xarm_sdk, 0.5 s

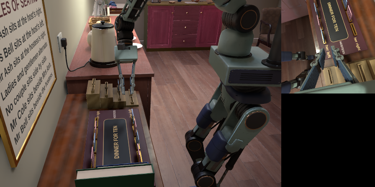R 474 95 38, -8 51 -86, 99 15 0, 22. Base. Camera 400 979 483, 2 -89 -46, -100 -3 1
arm.set_servo_cartesian([473.6, 94.9, 37.5, 180.0, -31.1, 98.4])
arm.set_gripper_position(136)
base.move(0.0, 0.0, 0.0)

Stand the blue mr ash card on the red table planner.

arm.set_servo_cartesian([516.6, -23.9, 46.2, 179.7, -24.2, 98.7])
base.move(-0.3, 0.1, 0.0)
